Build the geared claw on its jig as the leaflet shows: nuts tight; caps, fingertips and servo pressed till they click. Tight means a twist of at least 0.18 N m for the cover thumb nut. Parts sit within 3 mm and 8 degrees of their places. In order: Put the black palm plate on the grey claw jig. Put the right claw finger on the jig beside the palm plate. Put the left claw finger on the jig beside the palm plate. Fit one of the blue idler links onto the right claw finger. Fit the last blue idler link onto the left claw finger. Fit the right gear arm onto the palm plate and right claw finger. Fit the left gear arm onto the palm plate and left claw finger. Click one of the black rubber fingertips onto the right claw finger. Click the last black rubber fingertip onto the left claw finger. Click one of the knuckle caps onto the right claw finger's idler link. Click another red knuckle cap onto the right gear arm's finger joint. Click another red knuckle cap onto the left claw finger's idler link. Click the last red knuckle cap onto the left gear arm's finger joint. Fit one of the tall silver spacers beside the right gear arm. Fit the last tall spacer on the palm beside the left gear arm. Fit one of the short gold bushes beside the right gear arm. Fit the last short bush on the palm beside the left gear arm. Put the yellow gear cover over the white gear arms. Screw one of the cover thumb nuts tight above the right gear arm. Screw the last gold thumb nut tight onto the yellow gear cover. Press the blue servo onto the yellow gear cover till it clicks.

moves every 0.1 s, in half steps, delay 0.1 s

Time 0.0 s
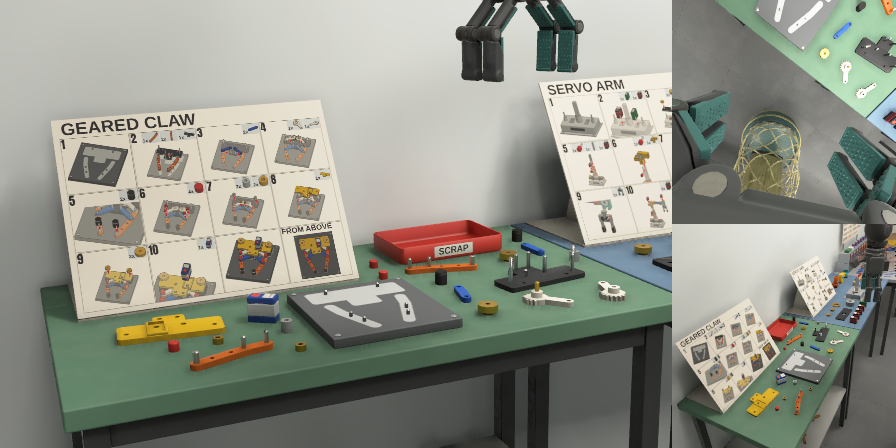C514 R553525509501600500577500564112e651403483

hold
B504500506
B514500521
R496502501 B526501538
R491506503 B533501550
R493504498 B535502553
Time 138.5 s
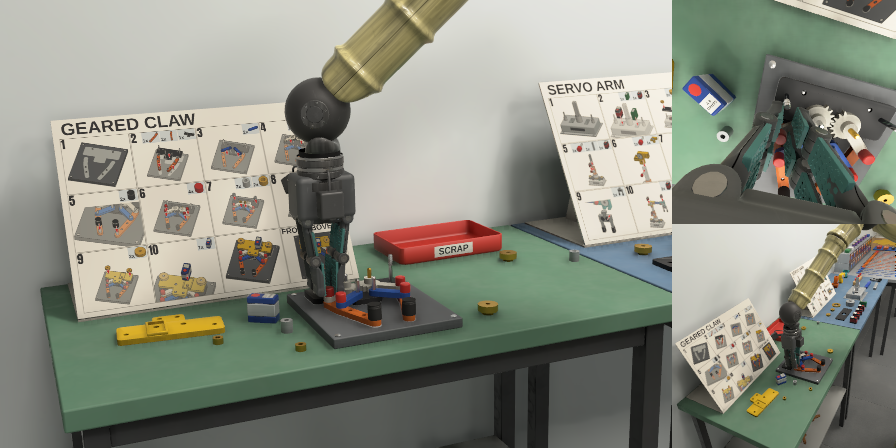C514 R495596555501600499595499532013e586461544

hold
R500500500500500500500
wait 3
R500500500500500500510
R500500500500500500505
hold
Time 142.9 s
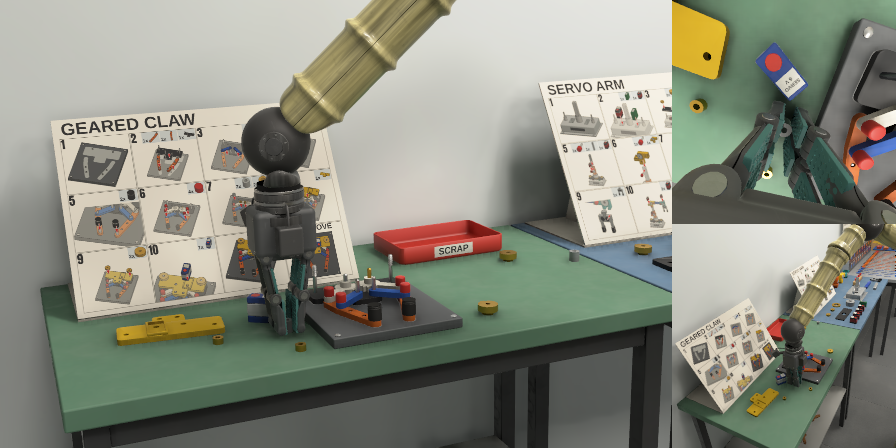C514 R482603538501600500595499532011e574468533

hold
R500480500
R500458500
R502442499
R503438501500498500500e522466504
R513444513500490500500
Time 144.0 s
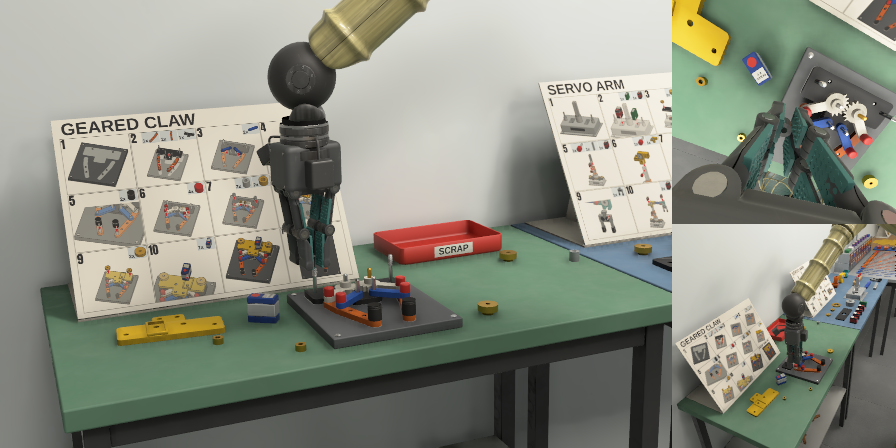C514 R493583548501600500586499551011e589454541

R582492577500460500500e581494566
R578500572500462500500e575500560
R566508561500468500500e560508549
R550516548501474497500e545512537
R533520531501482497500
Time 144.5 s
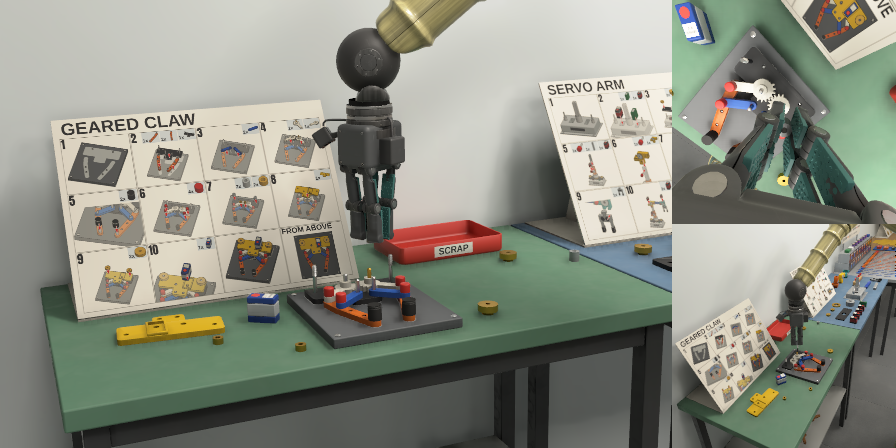C514 R514581567500600499562501578011e610453558

R516520516502488499500
R506516505
R501508502500498500500
R500504500
hold
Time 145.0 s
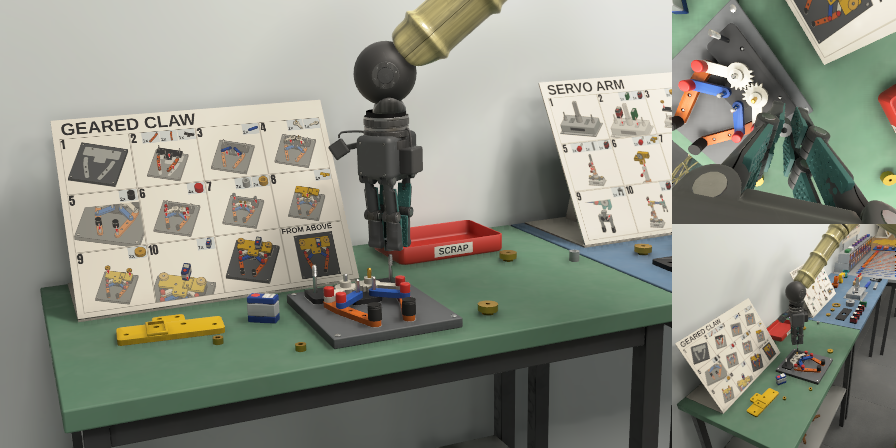C514 R519586572501600500554500584011e613456562

hold
hold
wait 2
R501502497
R499504496
R499508496
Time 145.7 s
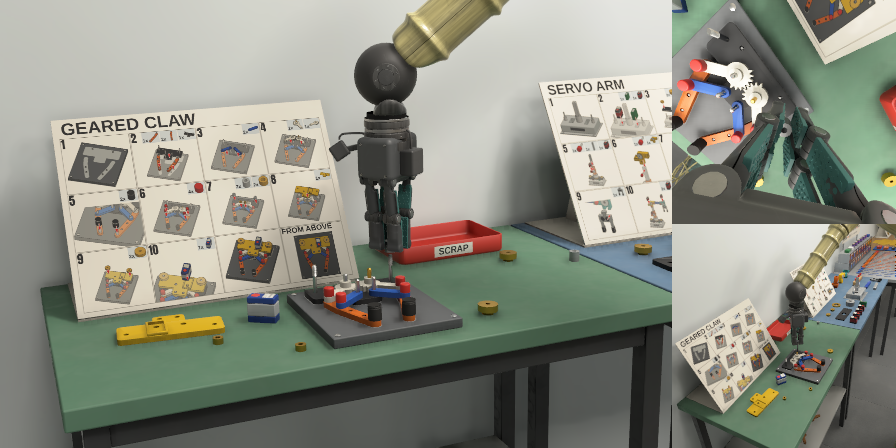C514 R519587571501600500554500584011e613456562

R499510498
R500510500
R500510500
R500510500
R500510500
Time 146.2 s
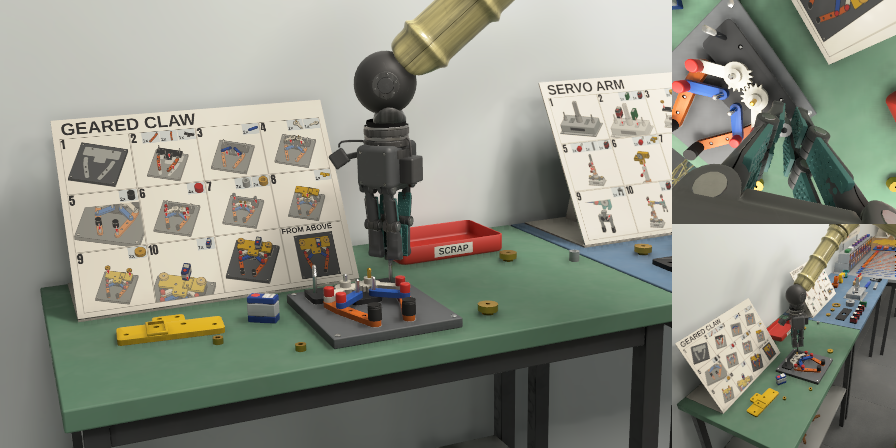C514 R518589571501600499554500584011e612457562

R500510500
R500510500
R502510499
R502510499
R500510500
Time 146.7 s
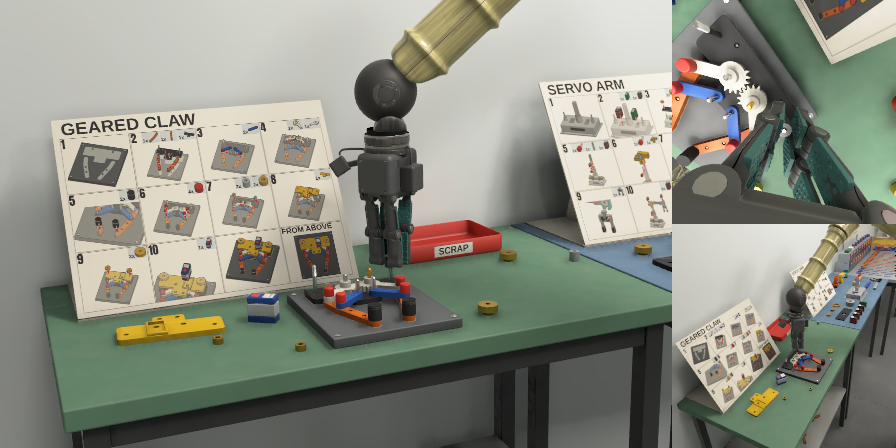C514 R519592571501600500554500584011e611458562

R500510500
R500510500
R499508498
R499508498
R502510499e501508504
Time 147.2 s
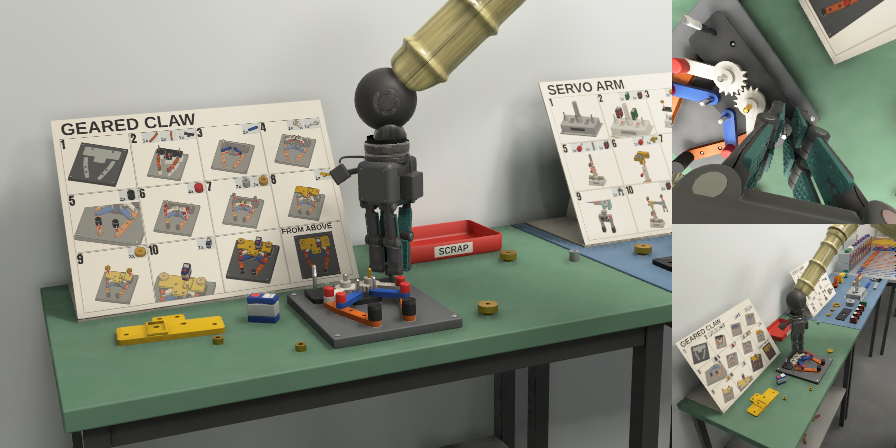C514 R518595571501600499554500584011e610460562

R502510499e502508506
R500510500
R499510498
R499510498
hold
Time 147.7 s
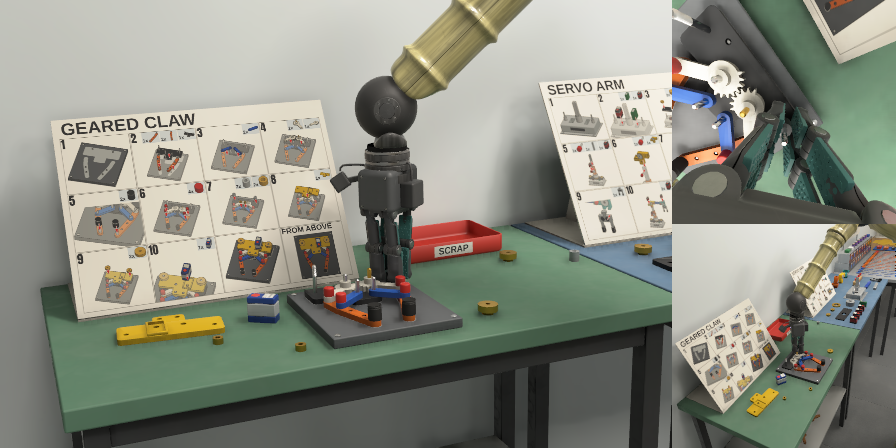C514 R519598571501600500554500584011e609462563

hold
R500502500
R500500500500500500510
hold
hold
hold
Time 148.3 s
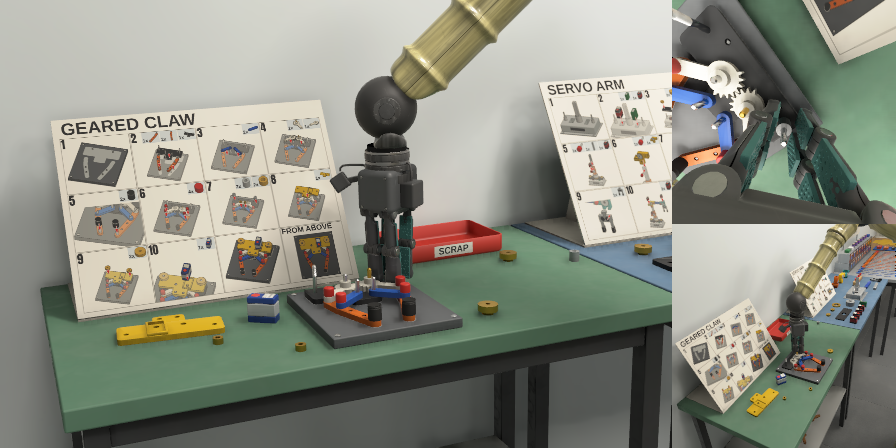C514 R519598571501600500554500584021e609462563

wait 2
R502476499
R502454499
R499436498
R503434501500502500507e528468495
R522448511500516500500e539468500
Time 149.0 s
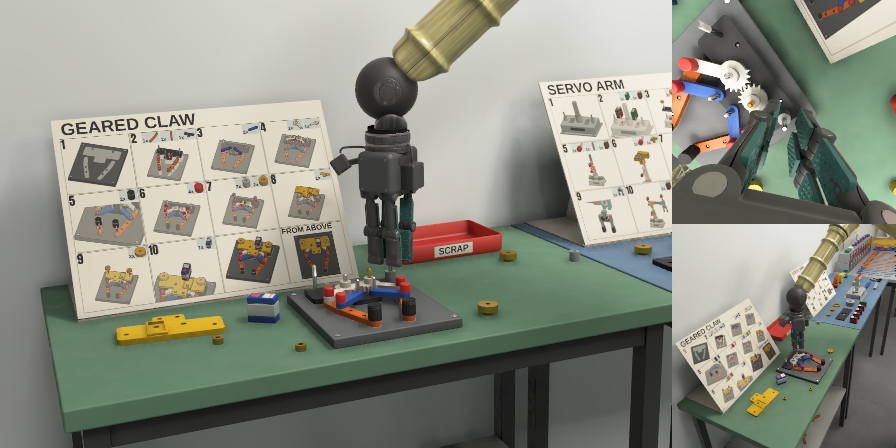C514 R519589571501600500554500584021e612457562

R550468524500532500500
R575484536500546500500
R594492545500554500500
R607500550500562500500e567464505
R612506554499564498500e564468505
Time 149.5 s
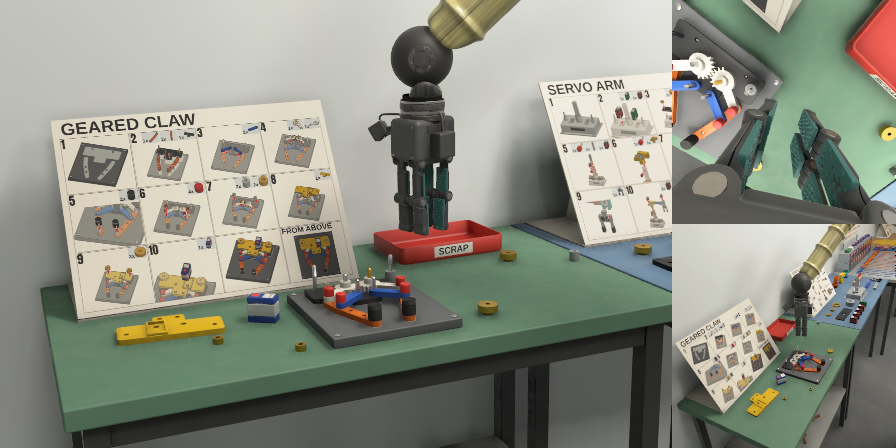C514 R534581579500600500578500562028e625446561

R613512556499564498500e556470501
R612514554501566497500e552472498
R613516552501566497500e547478497
R612520554502566499500e542482498
R608524552502564499500
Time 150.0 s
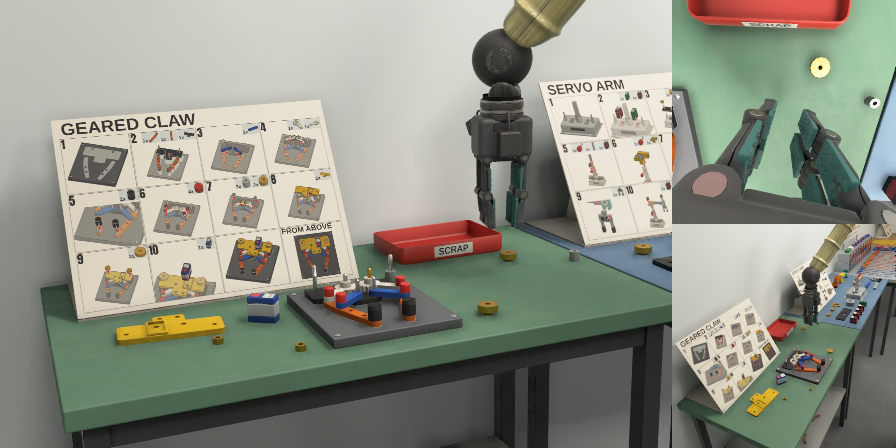C514 R565584593500600499600500505028e641439562

R601526549500560500500
R586526541499550498500
R567526531501542497500
R543526521502530499500e499506506
R524522510502520499500e497510507
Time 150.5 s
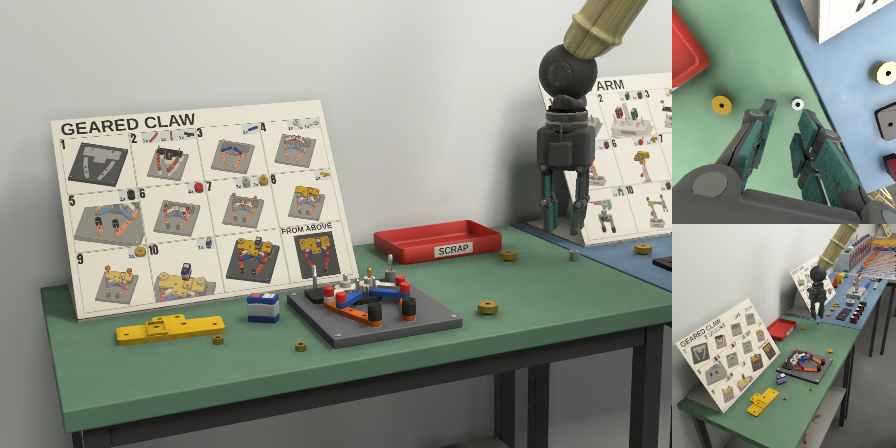C514 R590592605500600499589499454028e648437563

R512516504e493508505
R503508501e491504501
R499502498
hold
hold
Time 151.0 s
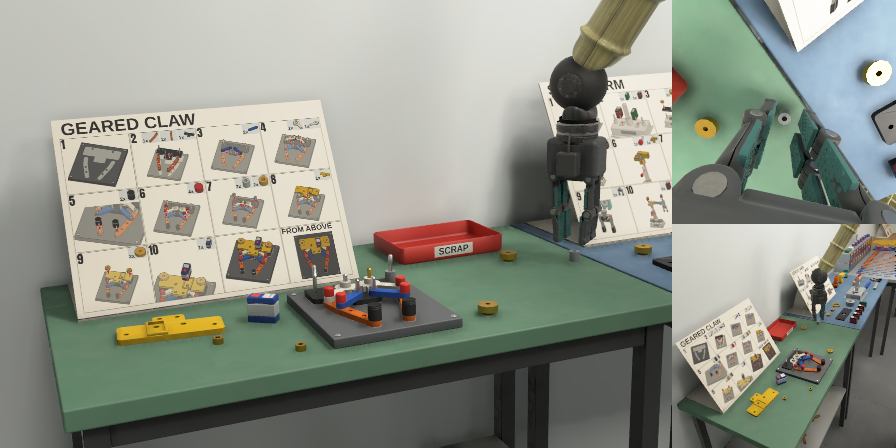C514 R594596607501600500584499446028e648439564

R500500500
R500502500
R500510500
R502520499
R500528500
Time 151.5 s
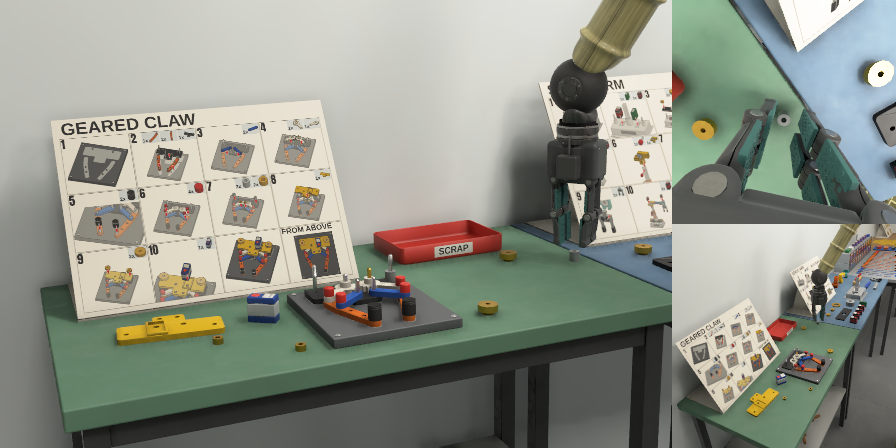C514 R594597607501600500584499446028e647440565

R500528500
R499520498
R499512498
hold
hold
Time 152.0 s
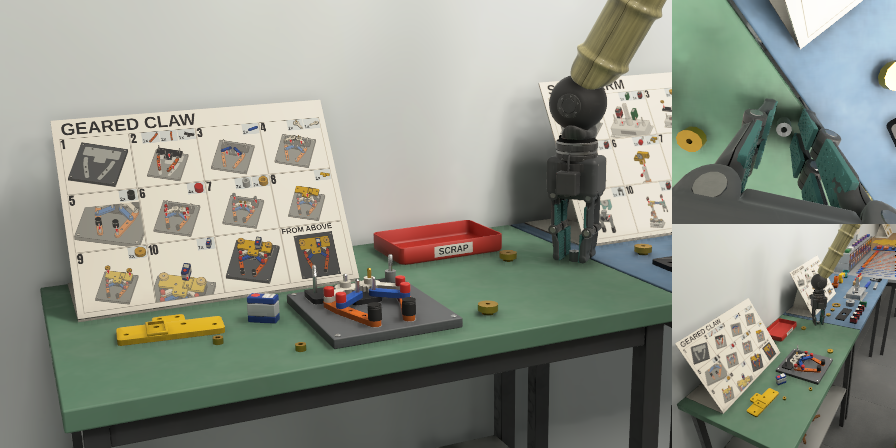C514 R594603607501600500584499446028e644443567

R500500500500500500472
hold
hold
hold
R501498497
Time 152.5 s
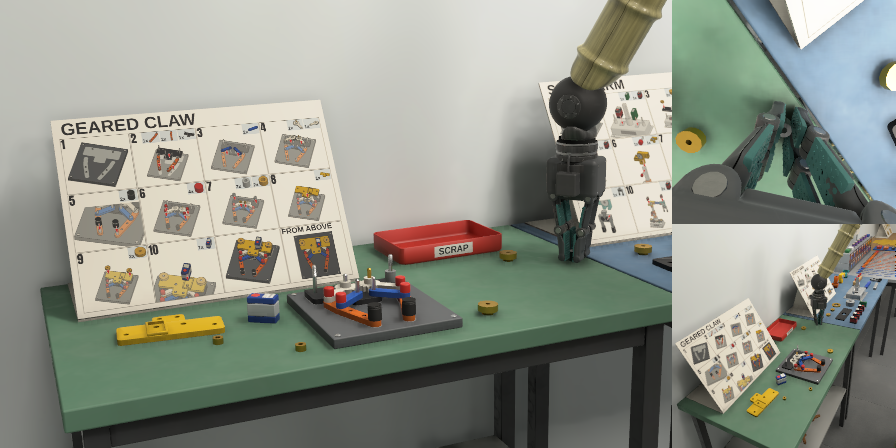C514 R594603607501600500584499446010e644444567

hold
hold
hold
R500484500
R496470498
R478460489
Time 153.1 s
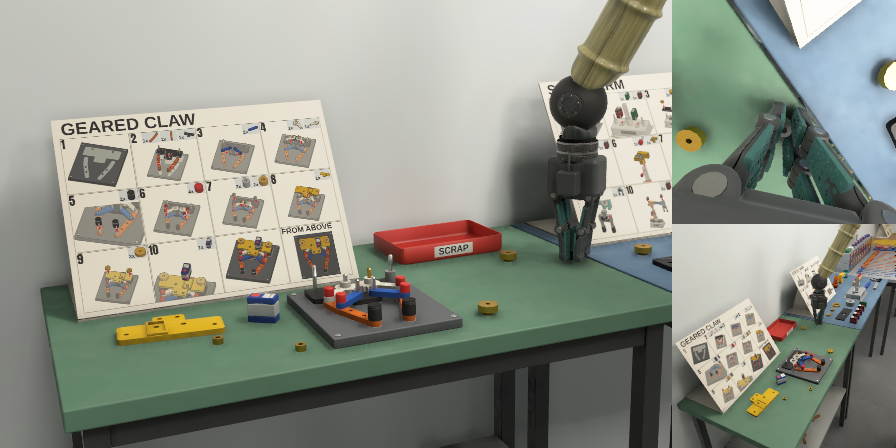C514 R594601607501600500584499446009e645441566

R455460477500496500500e489480481
R426462466500494500500e470482477
R406464458500492500500e450486473
R394468451499492498500e439490471
R386470447500492500500e436496471
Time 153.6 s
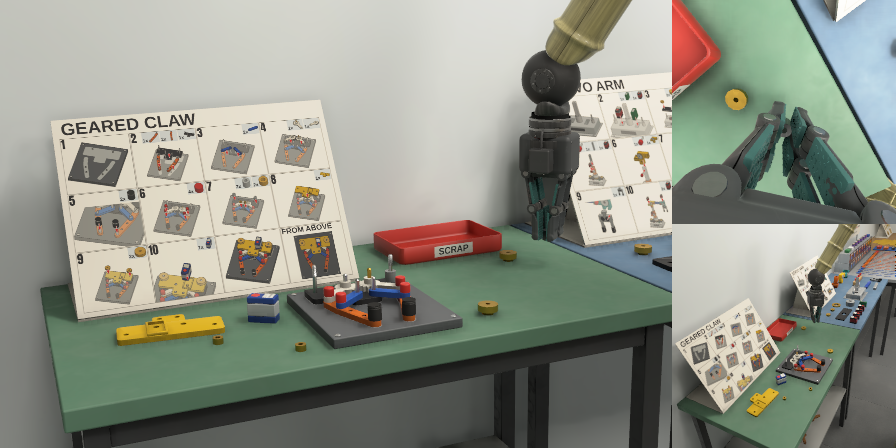C514 R579592600501600500586499450009e638437560

R384474446500492500500
R386478447498492501500
R384480446499492503500
R385482448499492503500e436514473
R385484448500492500500e437520475
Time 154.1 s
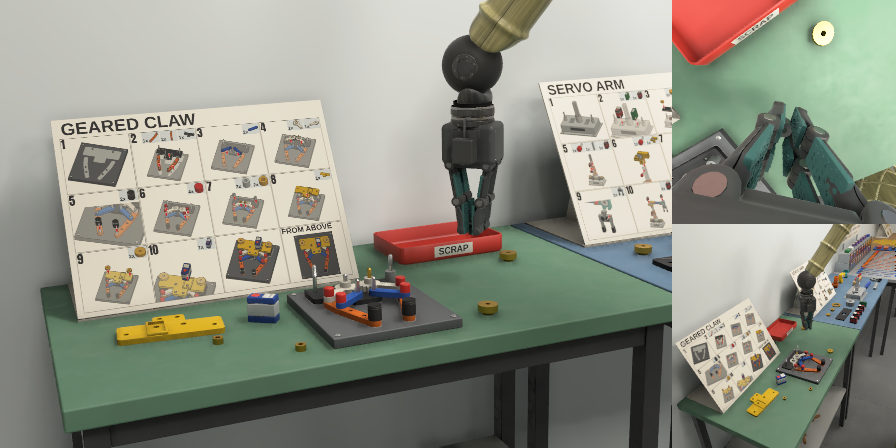C514 R548585586501600500590499456009e619437551

R385488448500492500500
R384492446499492503500
R384492446499492503500
R387496448500492500500e432536471
R393500450500492500500
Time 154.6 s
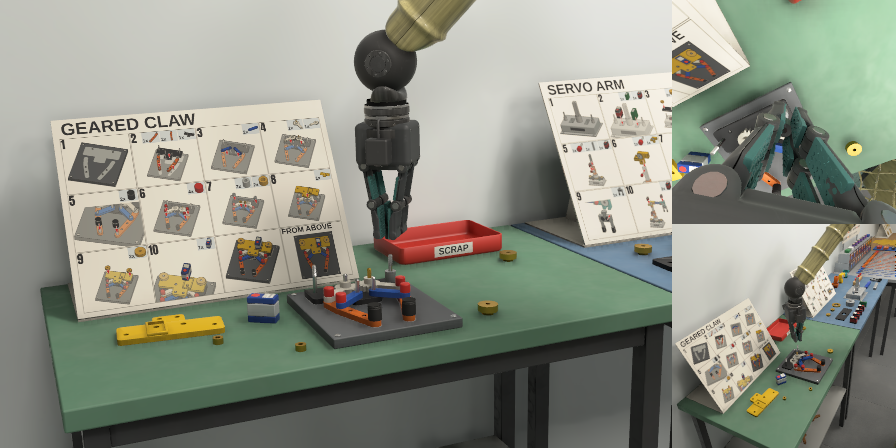C514 R516582572501600500593499463009e600444542

R409506458499492503500
R428510465499494503500
R451514478
R470516489501498502500
R487514495
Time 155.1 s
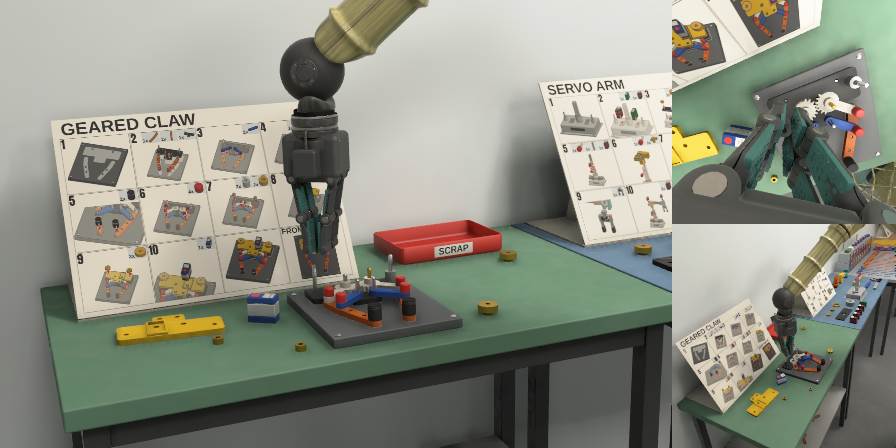C514 R492584561501600499595499469009e584455535

R496508498
hold
hold
hold
R501502502
R502504503
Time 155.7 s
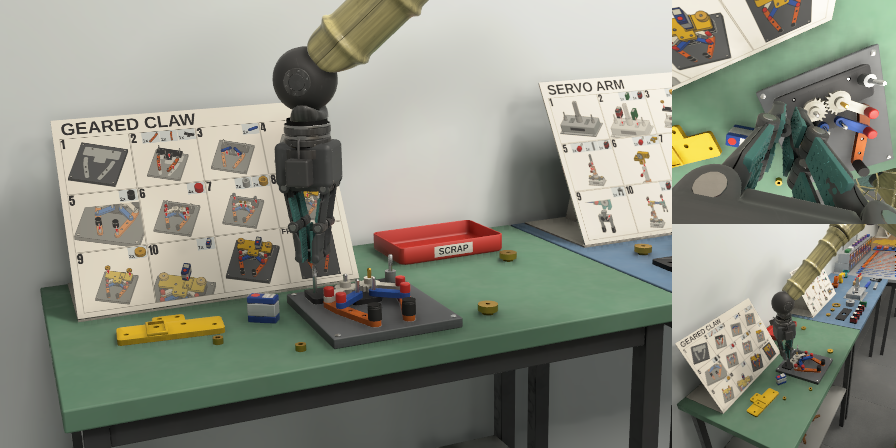C514 R491586561501600500595499469009e583455535

R502508503
R501510502
R500510500
R500510500e501508509
R500510500
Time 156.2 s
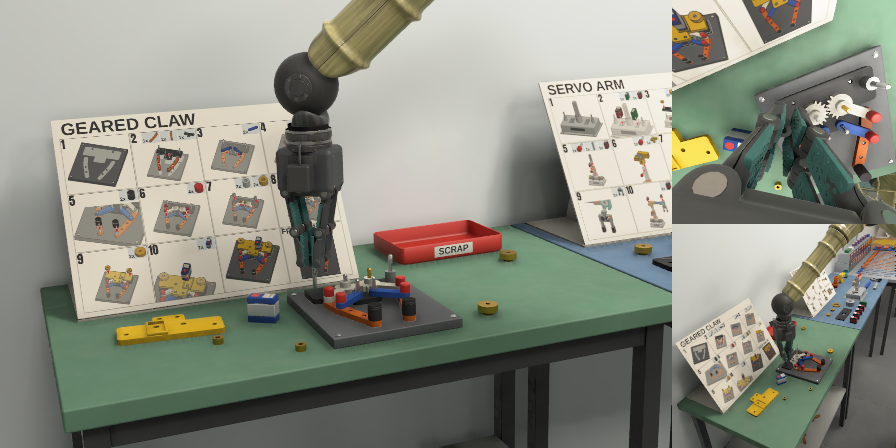C514 R491588561501600500595499469009e583456536

R500510500
R499510498
R501510497
R502510499
R500510500
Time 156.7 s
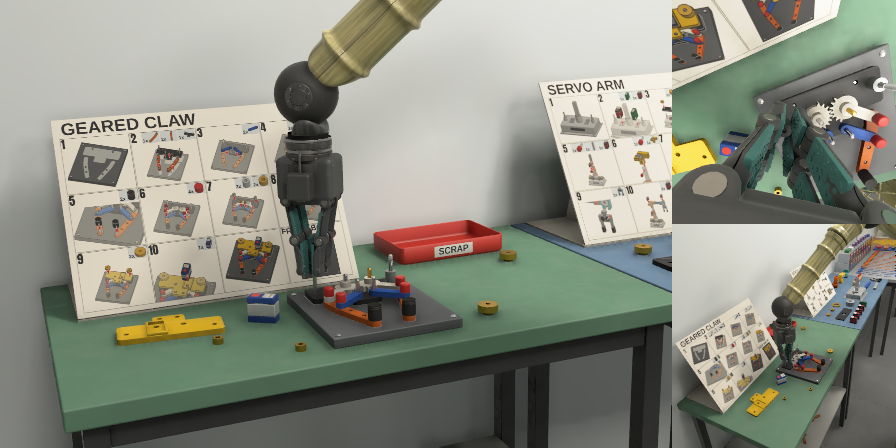C514 R491591561501600500595499469009e582458537

R500510500
R500510500
R500510500
R500510500
R502510499
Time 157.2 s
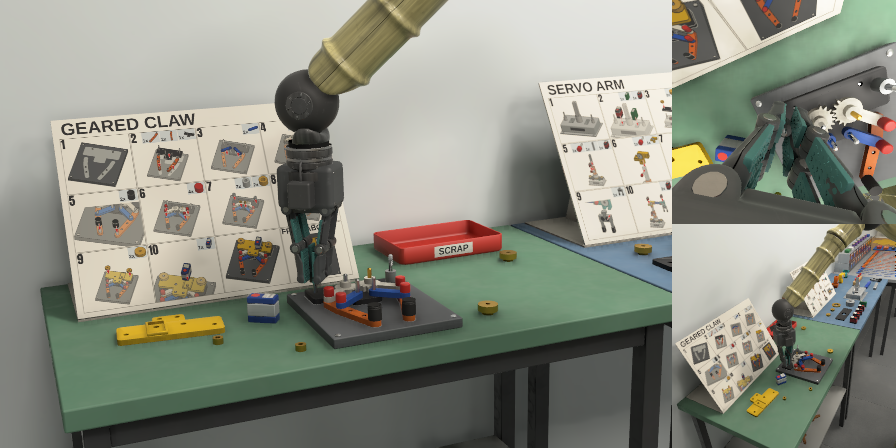C514 R492594561501600500595499469009e581460537

R500510500
R500508500
R500508500
R500510500
R500510500
